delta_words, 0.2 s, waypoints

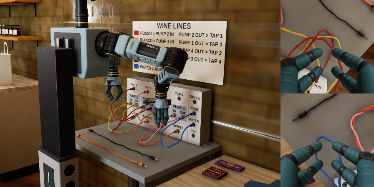R 110 501 1616, 0 100 0, -22 0 98, 15, tips 19 -16 131, 19 16 131, -19 15 131, -19 -15 131. L -156 438 1904, 1 100 0, -96 1 28, 15, tips 19 16 131, 19 -16 131, -19 -16 131, -19 15 131. Base. Camera 663, 0 21 98, 100 -1 0

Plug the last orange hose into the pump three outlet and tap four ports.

R left 19 down 16 near 37 cw 12 open 1t500500500i500500500m500500500r500500500 L left 45 down 30 near 9 ccw 11 tipleft 1 open 1t500500500i500500500m500500500r500500500
